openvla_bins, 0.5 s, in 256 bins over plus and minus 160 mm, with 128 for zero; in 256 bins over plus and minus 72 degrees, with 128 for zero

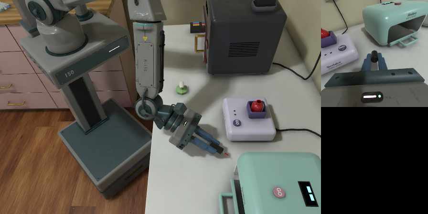R 155 115 702, 84 53 -4, -47 70 -53, 18. Camera 660, -9 -65 -75

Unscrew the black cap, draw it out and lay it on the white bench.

128 137 137 128 128 128 0
